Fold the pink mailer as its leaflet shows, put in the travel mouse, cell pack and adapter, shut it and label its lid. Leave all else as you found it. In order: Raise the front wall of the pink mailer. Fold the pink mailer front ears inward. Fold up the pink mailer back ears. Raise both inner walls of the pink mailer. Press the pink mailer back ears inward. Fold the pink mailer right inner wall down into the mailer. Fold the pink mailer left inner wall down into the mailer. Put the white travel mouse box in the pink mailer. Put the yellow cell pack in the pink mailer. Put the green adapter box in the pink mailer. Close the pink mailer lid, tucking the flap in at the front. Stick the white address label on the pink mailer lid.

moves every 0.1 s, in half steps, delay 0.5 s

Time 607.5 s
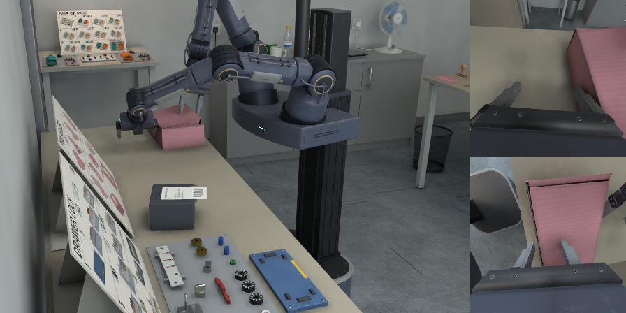C521 R459644739485599502407487466052e480524785 L413658721483571569597499524110e493583672

R503508501503500496500
hold
hold
hold
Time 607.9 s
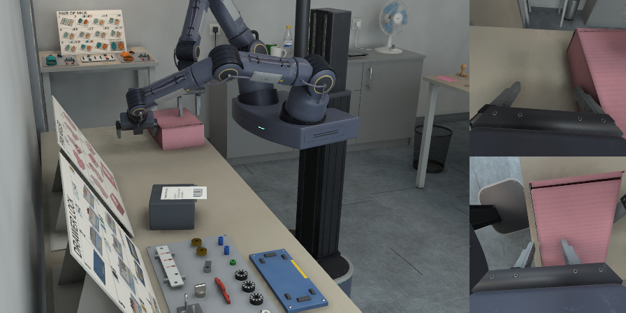C521 R459646739501600500406501466052e473528789 L413658721483571569597500524110e494583672

R503476501 L507464476
R499452503500500500491 L513430449
R486438512496500500500 L526410431
R471446527493500499482 L541420434e543438465
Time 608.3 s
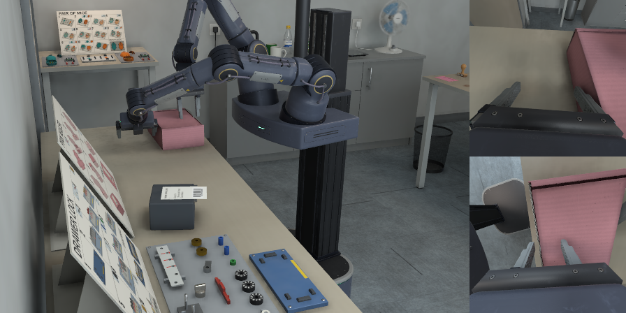C521 R459647739504600501406504466052e472529788 L413658721483571569597500524110e494583672

R453462539490500499500 L557434434495500503500
R443476542490500499483 L571446434490500503494
R441486542490500499500 L580460433487500505500
R441492542490500499491 L582470432483500507486
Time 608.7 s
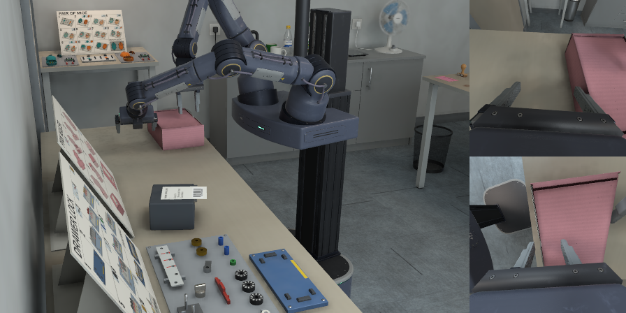C521 R458640740504600500406504466052e475526793 L415647712483571569597500524110e498576667

R437496544490500499500 L579476425482500508500
R439498543490498499492 L572482419482500508483
R437500544490498499500 L566488412482500508500
R439498543490500499492 L562490409482500508491
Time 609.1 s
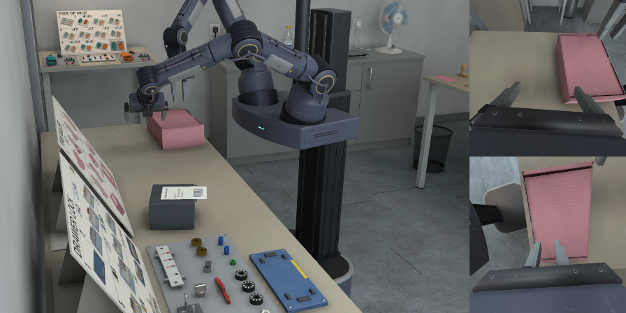C521 R449634748505600494406502466026e478525802 L426637701481573565597503525110e507564661

R441498542492500498500 L556492407483500507500
R442500541493500499500 L557494400482500508492
R463500527496500500500 L554496399482500508500
L550498404482500508492
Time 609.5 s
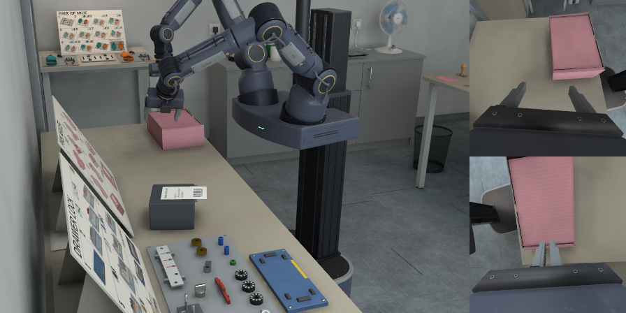C521 R434634757507599486407501464008e476528808 L443632682476580554596513524088e527549654

R500498500 L549498402482500508500
L548498401482500508492
L549500398482498508500
L546500402482498508492
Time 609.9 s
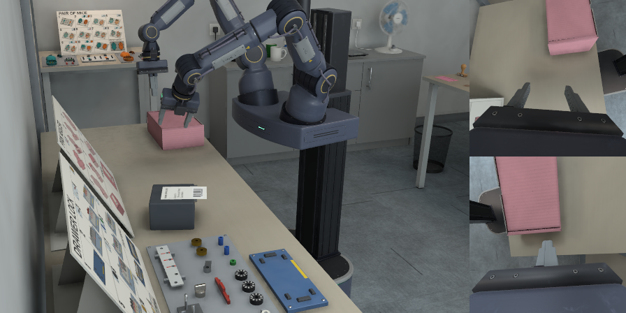C521 R423634764508598481407501464000e473530810 L453631665471585545595520522071e536545652

L545500400482500508500e526498493
L543500399482500508492e523502492
L544502401482498508500
L544504401482498508494
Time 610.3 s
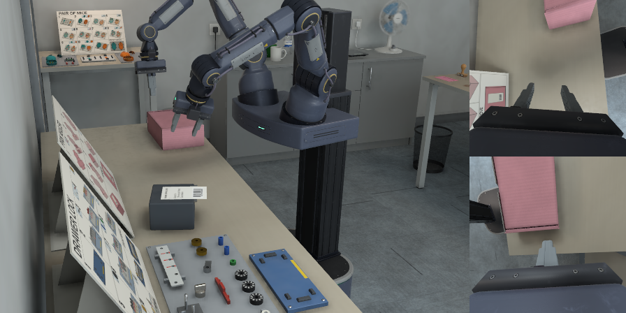C521 R423634765508598481407500465000e472530811 L464631642466588532594530519055e549542649

L541504400482500508500
L538506399482500508500
L537508397482498508500
L535510397482498508500
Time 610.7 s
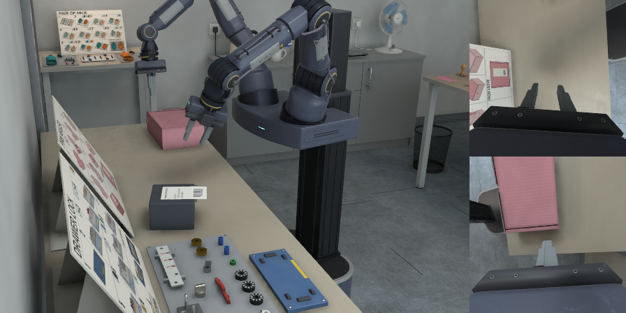C521 R423634765508598481406500465000e472530811 L473632621460589521592537515039e555543647

L533514398480498509500
L530520401482500508500
L522536411487500505500
L509548429493500504500
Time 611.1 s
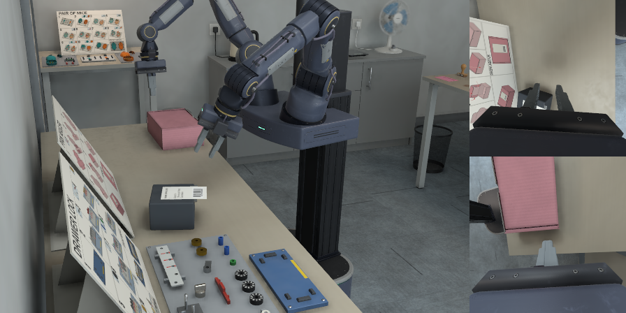C521 R423634765507598481406500465000e472530811 L480633600455589509589544511033e559546642

L503540455
L501518481
hold
hold
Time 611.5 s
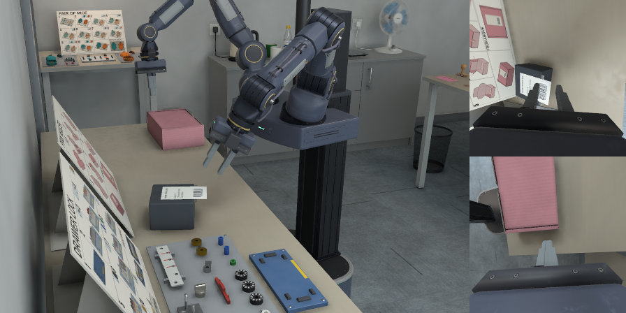C521 R423633765507598481406500465000e472530811 L486638580451587499587549506033e561555636

L501498502
hold
L496500502
L480514502
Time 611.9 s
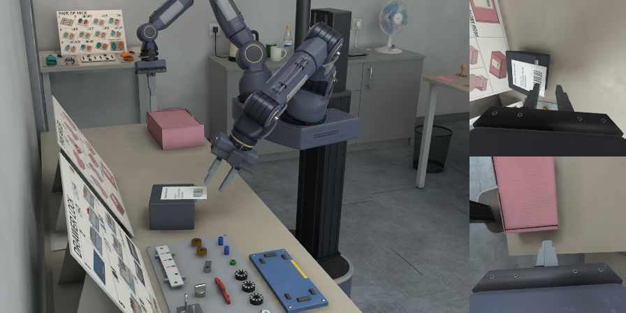C521 R423633765507598481406500465000e472530811 L486643574450587498586550505033e560561632

L463528500
L462526501
L469514501
L482502501
L488496502
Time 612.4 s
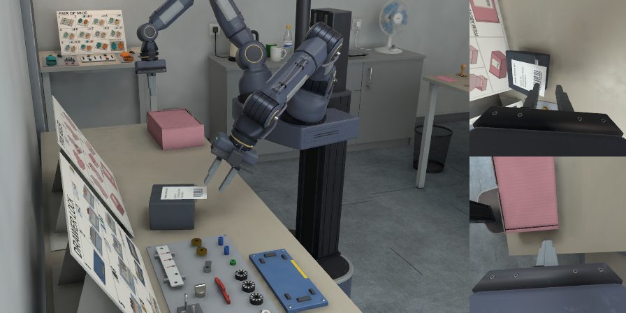C521 R423633765507598481406500465000e472530811 L486643574450587498586550505033e560562632

L494488501
L496482502
L496476500
L494476501
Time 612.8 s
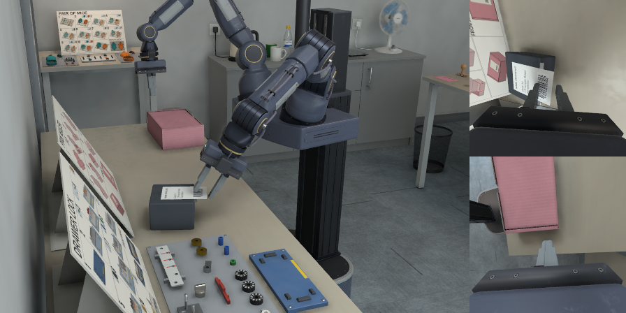C521 R423634765507598481406500465000e472530811 L479648574450587498587550505033e554567631

hold
L498492501
hold
L501498502500500500467
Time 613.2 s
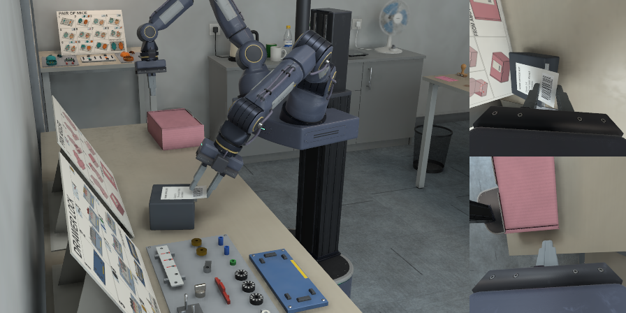C521 R423633765507598481406500465000e472530811 L477647574450587498587550505033e553566631

hold
hold
hold
L498498501498500501500
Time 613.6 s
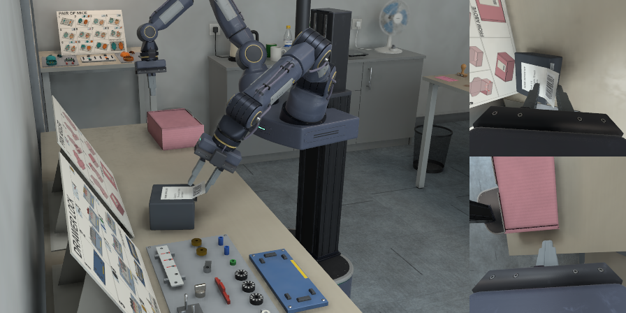C521 R423634765507598481406500465000e472530811 L476644573450587498587550505033e552566632

hold
hold
hold
L501510502
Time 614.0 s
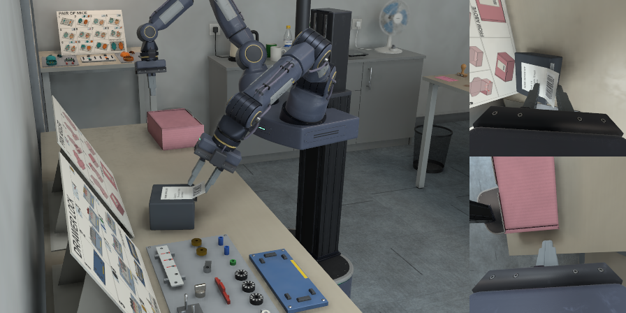C521 R423633765507598481406500465000e472530811 L477644573451587498587549505022e552565632

L499506503
L499498503
L501486502
L501472502
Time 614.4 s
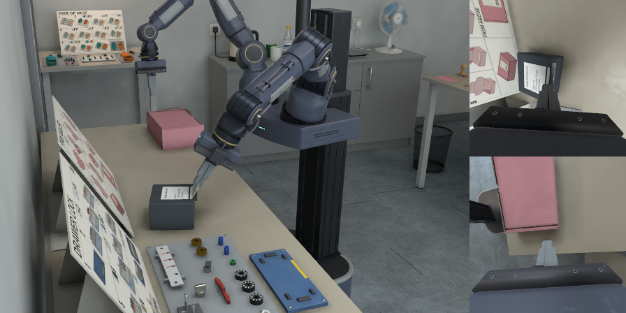C521 R423634765507598481406500465000e472530811 L476642573450586497586551505000e552565632

L496462502
L491460500
L484460500
L475464500
L470464503
